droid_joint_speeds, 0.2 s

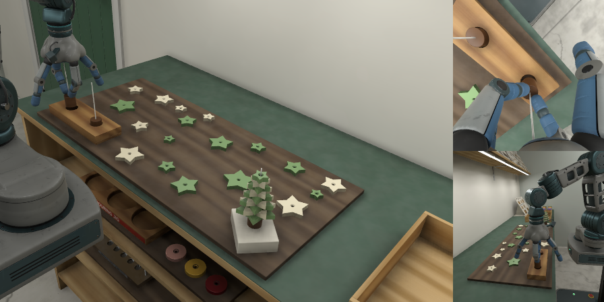R joints -89 59 6 115 0 58 -60, 345 331 91, 0 0 -100, 0 100 0, 10, tips 0 -11 157, 97 0 156, 0 18 158, -97 0 156. Torso joints 563. Base. Camera -202 -710 639, 64 54 -54, 67 -74 6

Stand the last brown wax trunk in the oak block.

[0.00, 0.02, 0.03, 0.09, 0.00, -0.12, -0.02, 1.00, 0.000, 0.000, 0.000, 0.000, 0.000, 0.000, 0.000, 0.000, 0.000, 0.000, 0.000, 0.000, 0.000, 0.000, 0.000, 0.00]
